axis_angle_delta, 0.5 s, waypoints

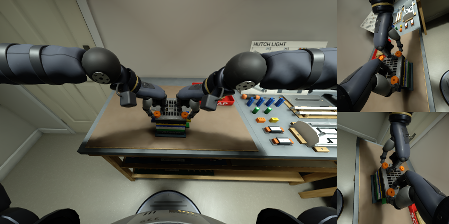R 399 -62 158, 1 0 -100, 64 77 1, 10, tips 16 29 124, 16 63 125, 7 46 62, -10 43 56, -22 41 51. L 402 42 158, 0 0 -100, -50 87 0, 10, tips 16 -30 124, 15 -65 125, 7 -45 62, -10 -43 56, -22 -42 51. Base. Head 0 48. Camera 129 0 467, 67 0 -74, 0 -100 0

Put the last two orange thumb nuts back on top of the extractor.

right position: -0.1 0.0 -0.2; rotation: 0.00 0.01 1.00 12.8; gripper: 1.4; thumb: 0.0 -0.3 0.0; index: 0.0 0.3 0.0; middle: 0.0 -0.1 0.1; ring: 0.0 -0.1 0.0; little: 0.0 0.0 0.1
left position: 0.1 -0.1 -0.2; rotation: 0.00 0.01 1.00 12.8; gripper: 1.4; thumb: 0.0 0.3 0.0; index: 0.0 -0.3 0.0; middle: 0.0 0.1 0.1; ring: 0.0 0.1 0.0; little: 0.1 0.0 0.1
base: 0.0 0.0 0.0
head: -0.1 0.0
